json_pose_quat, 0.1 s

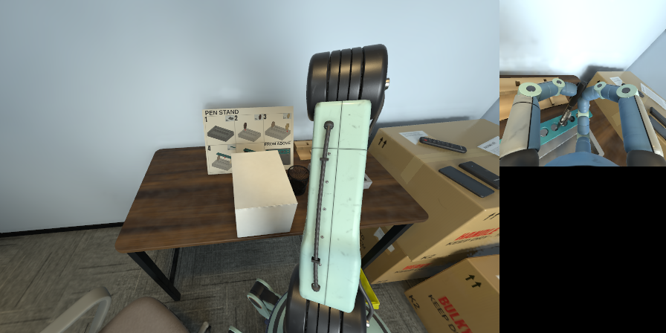R 52 -641 970, -1 -99 -12, -100 1 -4, 6, tips 0 -17 134, 6 4 130, -6 5 131. Base. Head -58 42. Camera 32 139 1384, 40 -63 -67, -85 -53 0
{"arm": {"position": [0.052, -0.641, 0.970], "rotation": [0.461, 0.517, -0.542, 0.476], "gripper": 0.006, "thumb": [0.000, -0.017, 0.134], "index": [0.006, 0.004, 0.130], "middle": [-0.006, 0.005, 0.131]}, "base": [0.000, 0.000, 0.000], "head": [-1.010, 0.732]}

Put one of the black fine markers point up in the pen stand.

{"arm": {"position": [0.052, -0.640, 0.964], "rotation": [0.456, 0.508, -0.545, 0.487], "gripper": 0.000, "thumb": [0.000, -0.011, 0.129], "index": [0.002, 0.002, 0.128], "middle": [-0.001, 0.001, 0.127]}}
